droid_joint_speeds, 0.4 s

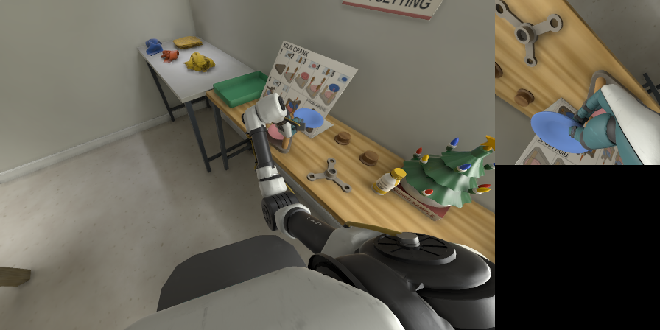R joints 34 -3 89 -42 -98 -130, 531 -380 187, 42 -89 -16, -8 14 -99, 0, tips 14 40 124, 18 53 125, 7 53 124, -10 42 56, -22 42 51. Torso joints 441. Base. Camera 65 -23 615, 59 -17 -79, -27 -96 0

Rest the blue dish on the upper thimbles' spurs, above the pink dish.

[0.52, -0.24, -0.82, -0.19, 0.15, 0.30, 1.00, 0.000, 0.000, 0.000, 0.000, 0.000, 0.000, 0.000, 0.000, 0.000, 0.000, 0.000, 0.000, 0.000, 0.000, 0.000, 0.000, 0.000, 0.000, 0.000]
